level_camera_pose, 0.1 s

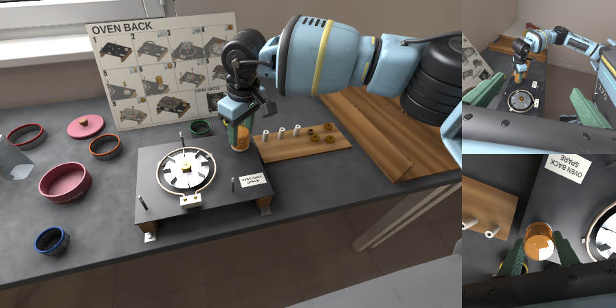R 25 394 411, 0 100 0, -67 0 -74, 47. L -295 64 234, 92 33 24, 25 0 -97, 110. Base. Head -14 49. Camera 1284, 0 75 66, 100 0 0
R506598353500600500433500426047 L426516309592533524525500403110 B500500500 E500500

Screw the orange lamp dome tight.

R506598353500600500410500456043
